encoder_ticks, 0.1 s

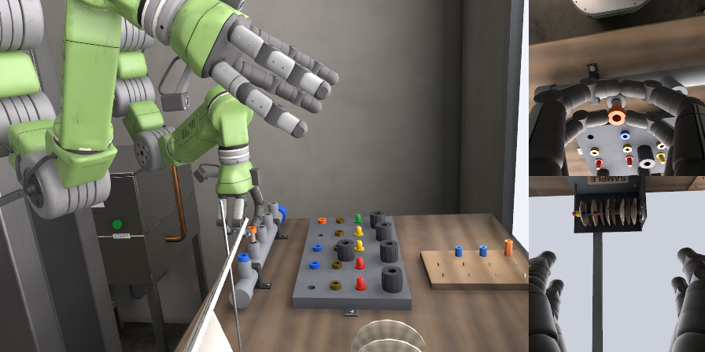R joints 30 -7 58 97 65 -119 -65, 568 -362 367, 82 0 -57, 0 100 0, 126, tips 18 -74 147, 18 74 147, -18 74 147, -18 -74 147. L joints -36 -15 44 87 112 157 48, 373 -12 74, 0 0 -100, 17 99 0, 0, tips 18 9 130, 18 -4 130, -18 -15 130, -18 16 130. Torso joints 732. Base. Camera 613 -794 409, -22 94 -26, 97 20 -10
2392,1972,2704,3157,2786,692,1308,126,18,-74,147,18,74,147,-18,74,147,-18,-74,147,1643,1875,2550,3039,3323,3836,2595,0,18,9,130,18,-4,130,-18,-15,130,-18,16,130,732,0,0,2048

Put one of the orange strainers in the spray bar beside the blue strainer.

2392,1969,2698,3161,2782,699,1302,126,18,-74,147,18,74,147,-18,74,147,-18,-74,147,1644,1874,2542,3035,3360,3794,2630,0,18,8,129,18,-2,129,-18,-13,130,-18,13,130,736,0,0,2048
